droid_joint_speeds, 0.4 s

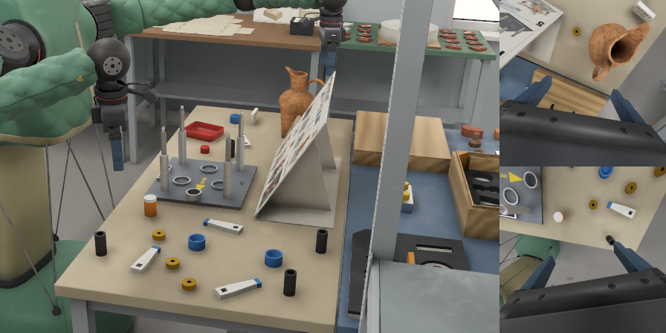R joints 48 82 -31 125 97 -105 10, 558 -487 199, 1 5 -100, 51 -86 -4, 110. L joints 100 41 -88 87 97 -99 67, 871 233 243, 0 0 -100, -35 94 0, 110. Torso joints 530. Camera 1192 -1593 752, -26 87 -42, 95 30 3

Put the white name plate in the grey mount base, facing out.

[0.29, 0.00, -0.34, 0.05, -0.02, 0.05, -0.04, 0.00, -0.01, 0.00, 0.00, 0.01, -0.01, 0.01, 0.00, 0.00, 0.010]
